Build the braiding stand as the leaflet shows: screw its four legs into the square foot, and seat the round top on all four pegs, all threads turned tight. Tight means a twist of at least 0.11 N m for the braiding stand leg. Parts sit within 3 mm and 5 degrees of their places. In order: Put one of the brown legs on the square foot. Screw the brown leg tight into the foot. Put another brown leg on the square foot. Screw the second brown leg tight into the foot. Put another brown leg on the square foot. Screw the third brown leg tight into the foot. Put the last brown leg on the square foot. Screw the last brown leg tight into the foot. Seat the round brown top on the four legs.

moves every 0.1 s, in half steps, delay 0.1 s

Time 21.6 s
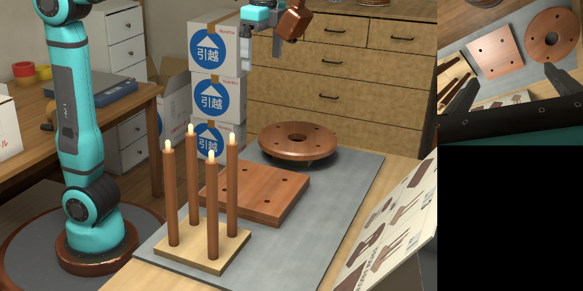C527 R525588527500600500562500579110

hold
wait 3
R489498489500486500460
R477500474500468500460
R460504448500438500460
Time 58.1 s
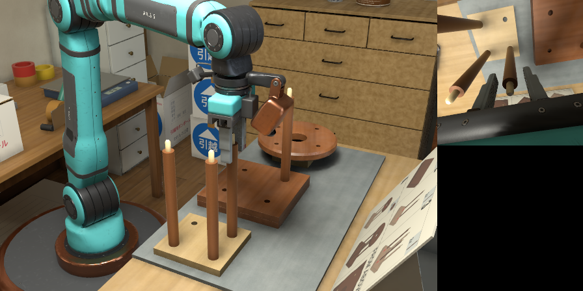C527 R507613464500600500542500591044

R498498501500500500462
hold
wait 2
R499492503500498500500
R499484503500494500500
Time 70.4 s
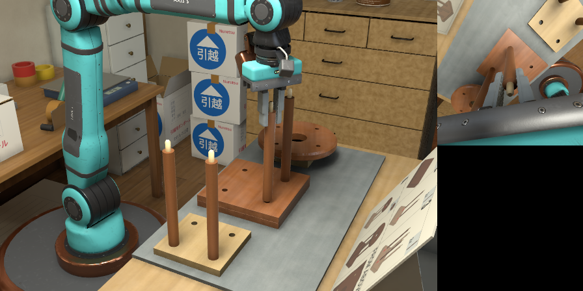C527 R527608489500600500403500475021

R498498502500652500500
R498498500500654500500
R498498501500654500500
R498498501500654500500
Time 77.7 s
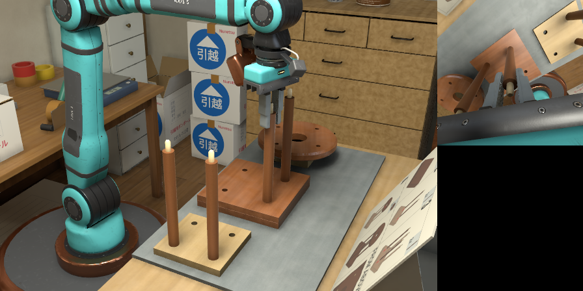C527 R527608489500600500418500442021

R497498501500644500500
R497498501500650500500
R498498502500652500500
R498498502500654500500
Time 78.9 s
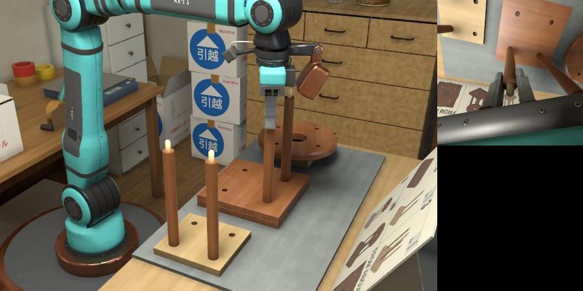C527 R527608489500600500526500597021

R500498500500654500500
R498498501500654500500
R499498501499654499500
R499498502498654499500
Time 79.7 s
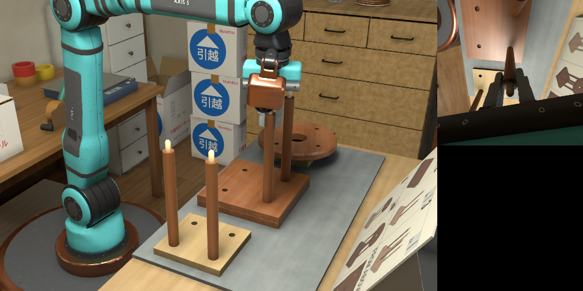C527 R527609489500600500593500464021

R498498501500654500500
R498498501500654500500
R497498500500654500500
R498498499500654500500
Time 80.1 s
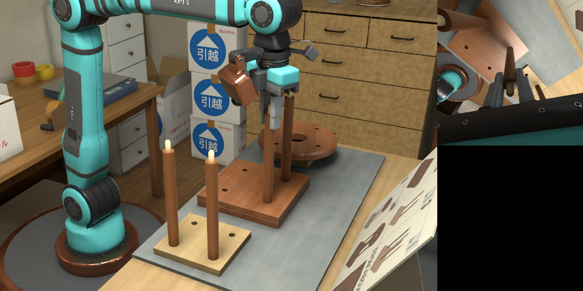C527 R527609489500600500536500407021

R498498499500646500500
R498498500500608500500
hold
R498498501500526500500
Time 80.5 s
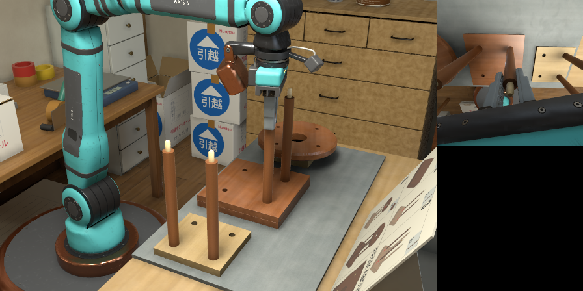C527 R527609489500600500465500406021

hold
hold
hold
R498498501500500500510
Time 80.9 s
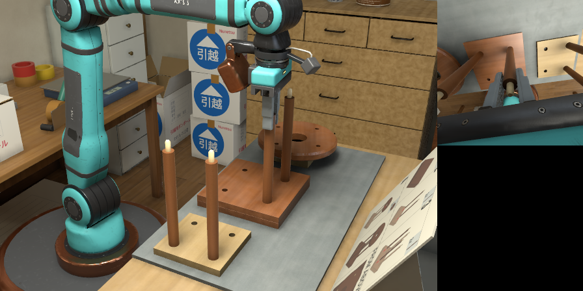C527 R527609489500600500459500409021

R498498501500500500509
hold
hold
R498498501500494500500
R498498501500462500500
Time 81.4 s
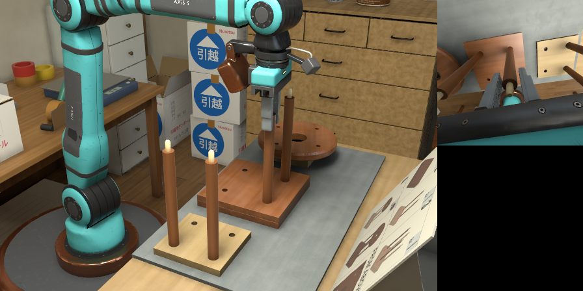C527 R527609489500600500459500409030

R499498503500424500500
R499496503500396500500
R499496502500382500500
R498498502500378500500
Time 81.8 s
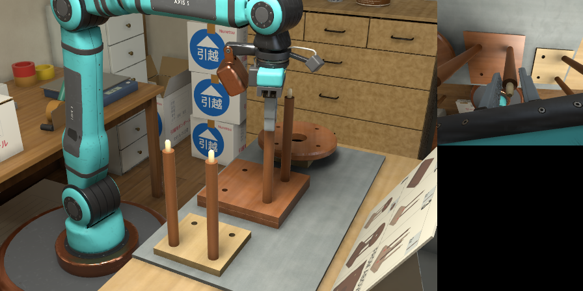C527 R527609489500600500497500400030

R498498502500376500500
R498498502500374500500
R497498501498374499500
R497498501498374499500
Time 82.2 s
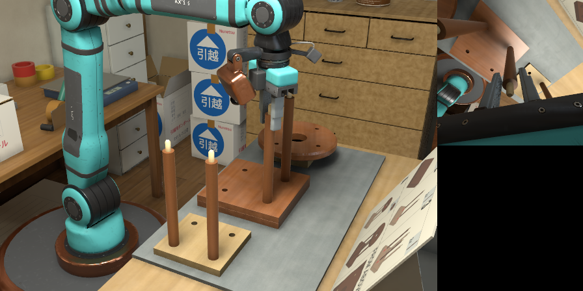C527 R527609489499600500560501420030

R499498501499380499500
R498498501500412500500
hold
hold
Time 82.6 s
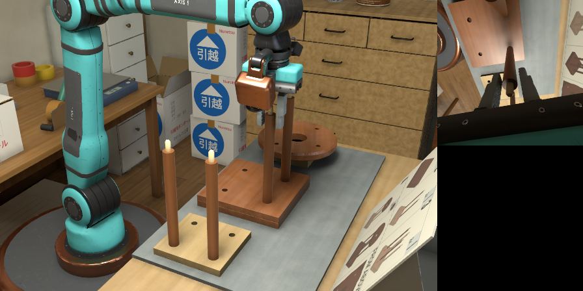C527 R527609489500600500595500468030

R498496501500494500470
hold
hold
hold
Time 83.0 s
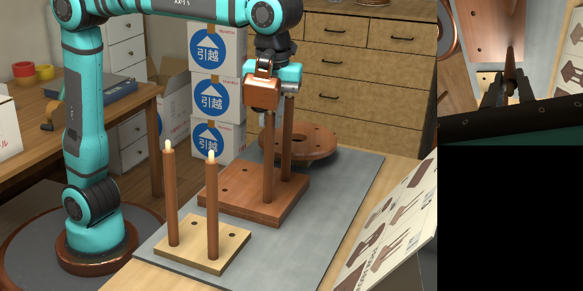C527 R527609489500600500596500473021

R498498501500508500500
R498498501500546500500
R498498501500588500500
R498498501500624500500
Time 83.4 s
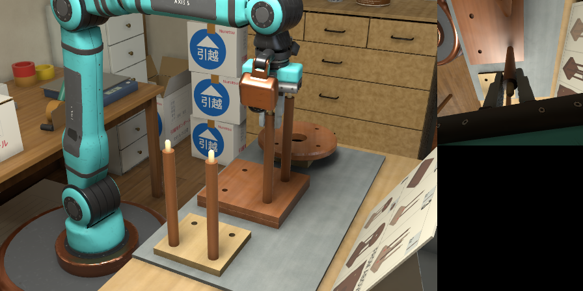C527 R527609489500600500589500455021

R498498501500640500500
R498498501500646500500
R499498501500646500500
R499498502500636500500
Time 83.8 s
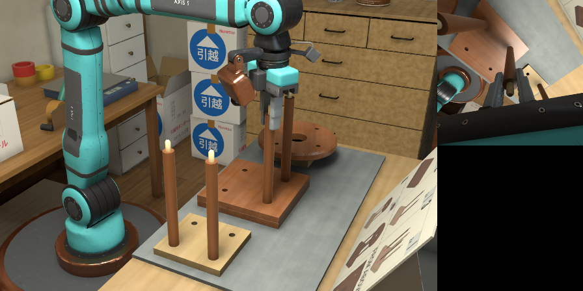C527 R527609489500600500532500405021

R497498501500624500500
R498498502500606500500
R498498502500586500500
R498498502500558500500
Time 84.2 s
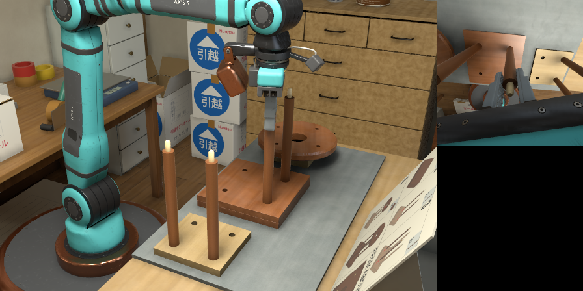C527 R527609489500600500468500405022

hold
hold
hold
hold
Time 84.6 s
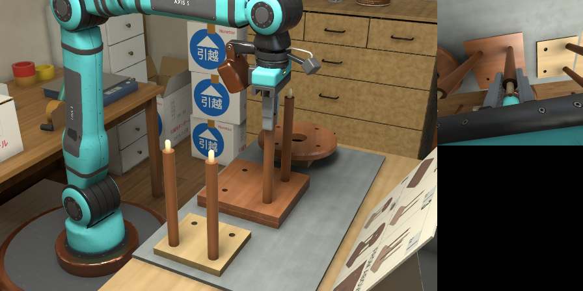C527 R527609489500600500460500408021

hold
R498498501500502500523
hold
hold
hold
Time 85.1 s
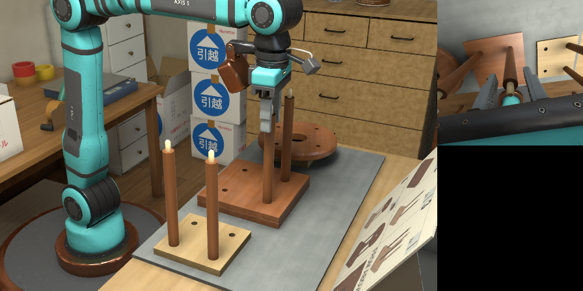C527 R527609489500600500459500409044

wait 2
R498488501500490500500
R498478501500474500500
R498458501500448500500
R498442501500420500500
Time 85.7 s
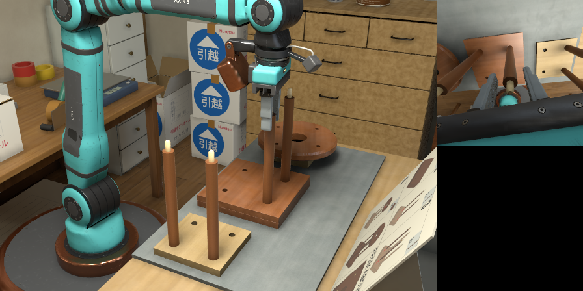C527 R527607489500600500470500405044

R497434499500394500500
R495434495500376500500
R485444483500366500500
R474454466500364500500
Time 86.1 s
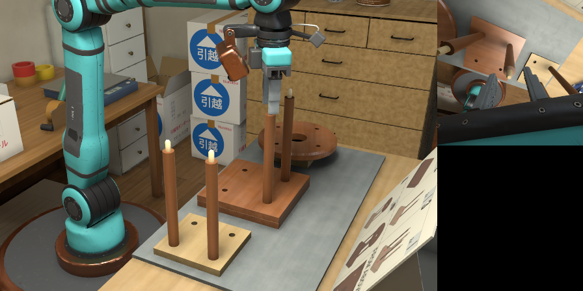C527 R526597488500600500531500405044

R460466447500364500500
R451478432500366500500
R442486419500368500500
R436494412500368500500
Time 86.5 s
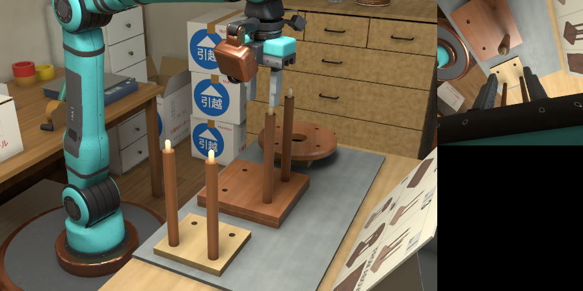C527 R520593479500600500587500450044

R435498411499370498500
R434500409499370498500
R435500409500370498500
R435500411498368500500
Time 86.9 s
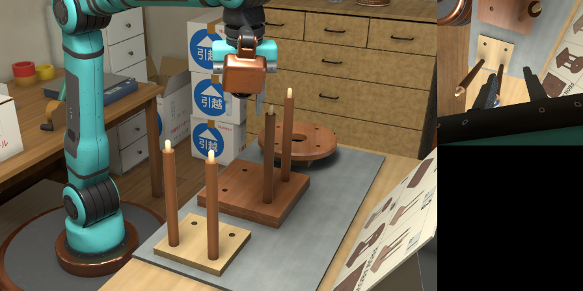C527 R508593462500600501596499528044

R437500414498370500500
R442500422497376501500
R449500434499388502500
R463500449499412502500
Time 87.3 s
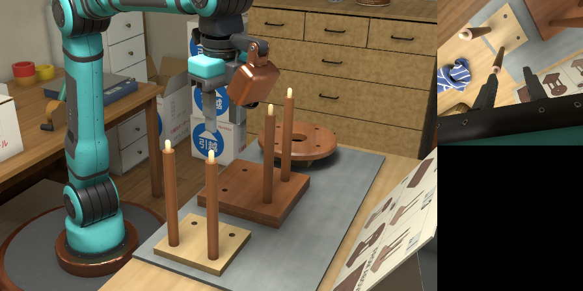C527 R501593451500600500564500577044

R473498465500438500500
R485498481500464500500
hold
hold
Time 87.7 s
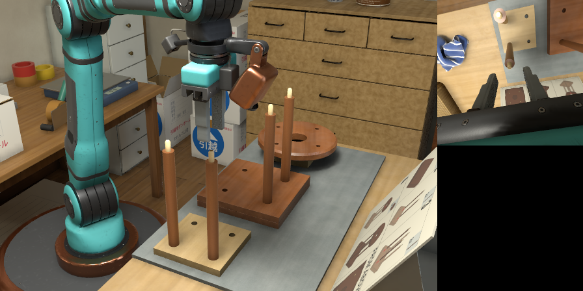C527 R497593446500600500541500591044

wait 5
R500498504
hold
hold
hold
hold
R500508504
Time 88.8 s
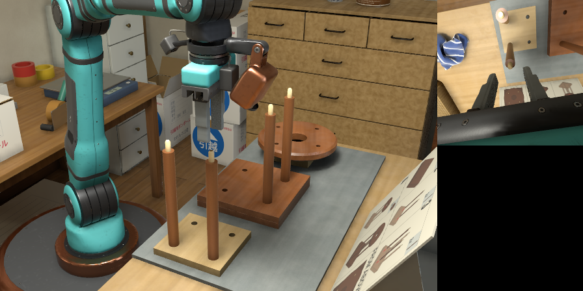C527 R497593447500600500540500592044

R500522504
R500546504
R499568503
R499580503
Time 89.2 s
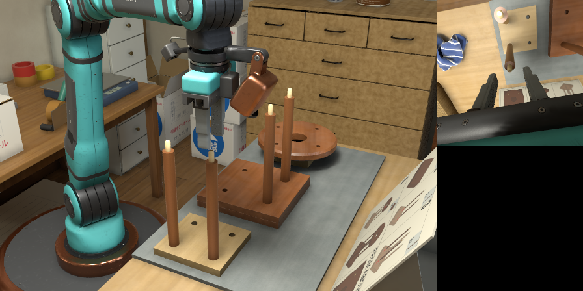C527 R497599447500600500540500592044

R499582503
R499568503
R499550503
R499528503
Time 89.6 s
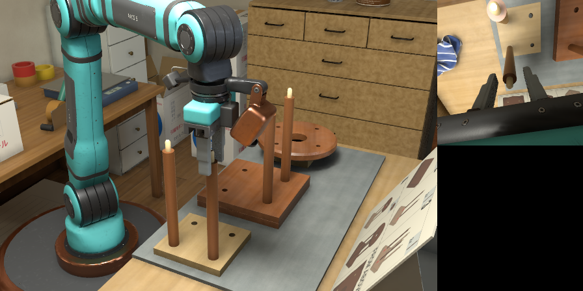C527 R497611447500600500540500591044

hold
hold
R499498503499500498460
R499498503499500498460
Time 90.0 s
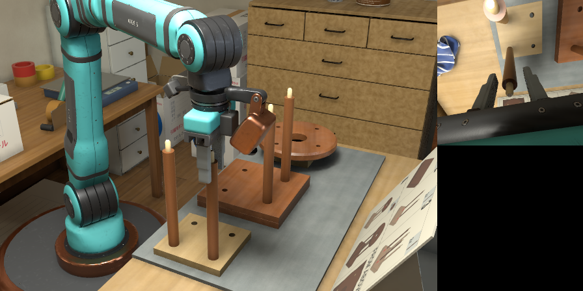C527 R497613447500600500540500592028

R499498503500500500462
hold
hold
hold
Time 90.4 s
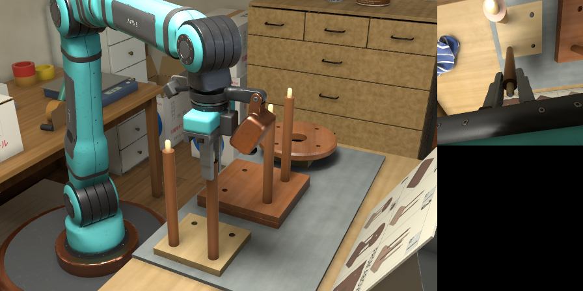C527 R497613447500600500540500591021

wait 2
R499484503
R499468503500496500500
R500440504500482500500
R502420510500464500500
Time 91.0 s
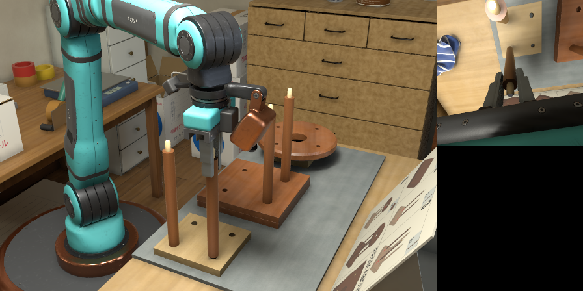C527 R497609447500600500538500593021

R507414527500432500500
R512422551500404500500
R518444588500380500500
R525464618500368498500
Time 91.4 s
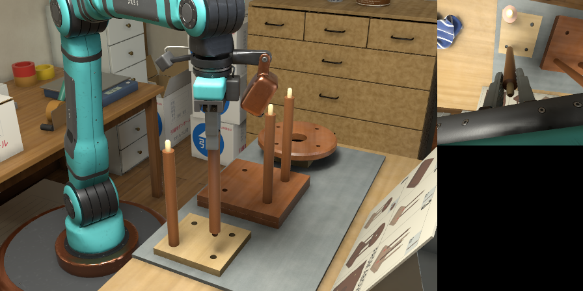C527 R499598453500600500494500600021

R530482640500360500500
R533492650500358500500
R534498655500356500500
R535500656503356500500
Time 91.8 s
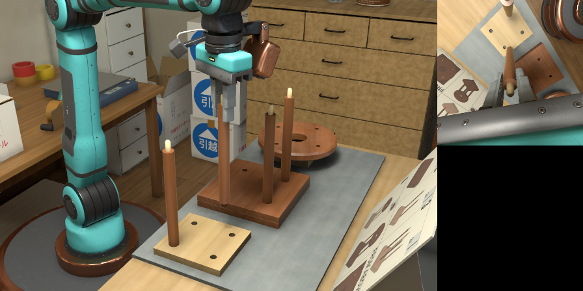C527 R504596475500600499426500568021

R535500656503356500500
R534500655503356501500
R534500656502356499500
R534500655502358500500
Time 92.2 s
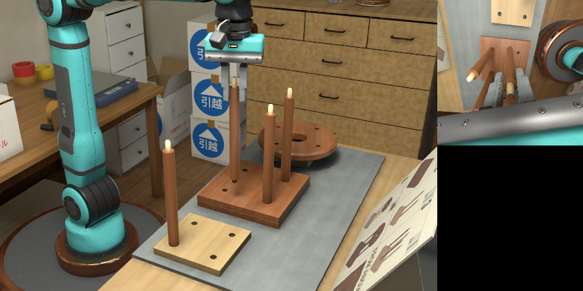C527 R510596499500600500400500496021

R532500645502364500500
R528502630502376500500
R522500602502402501500
R514500572501430498500
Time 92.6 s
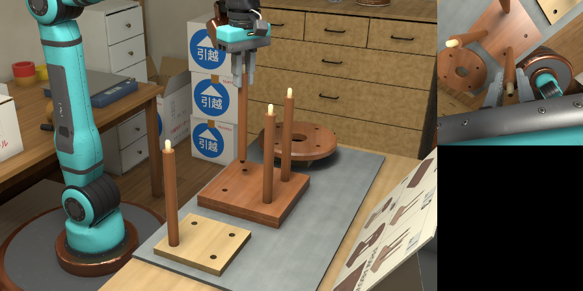C527 R515596522500600500429499429021

R508498542501460499500
R503498521
R500498510500492500500
hold
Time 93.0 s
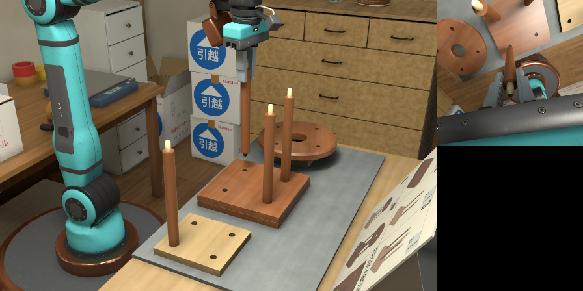C527 R516596525500600500439500421021

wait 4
R497498500
R496498498
hold
hold
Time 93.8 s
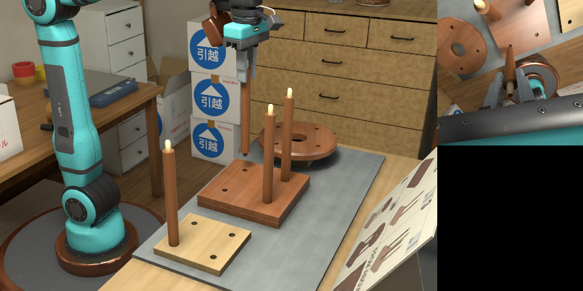C527 R516596525500600500439500421021

hold
hold
R499512498
R499524498
R499538498
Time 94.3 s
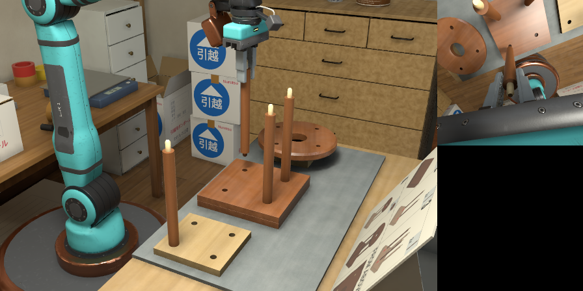C527 R516597525500600500439500421021

R499544498
R497540500
R497532500
R498522501
